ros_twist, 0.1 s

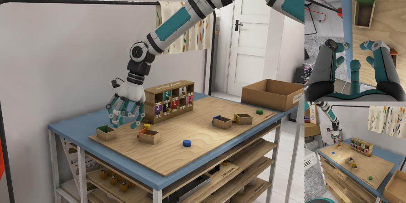R 706 260 99, 15 27 -95, -89 -38 -25, 49, tips 0 -35 147, 33 -11 147, 25 34 147, 12 -17 93, -39 -12 147. Base. Camera 83 1043 487, 51 -80 -30, -84 -54 1

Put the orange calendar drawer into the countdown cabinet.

twist: {linear: {x: -0.043, y: -0.083, z: -0.013}, angular: {x: -0.24, y: 0.14, z: 0.26}}
gripper: {position: 0.049}
thumb: {thumb_x: 0.000, thumb_y: 0.000, thumb_z: 0.000}
index: {index_x: 0.000, index_y: 0.000, index_z: 0.000}
middle: {middle_x: 0.000, middle_y: 0.000, middle_z: 0.000}
ring: {ring_x: 0.000, ring_y: 0.000, ring_z: 0.000}
little: {little_x: 0.000, little_y: 0.000, little_z: 0.000}
cmd_vel: {linear: {x: 0.000, y: 0.000}, angular: {z: 0.00}}
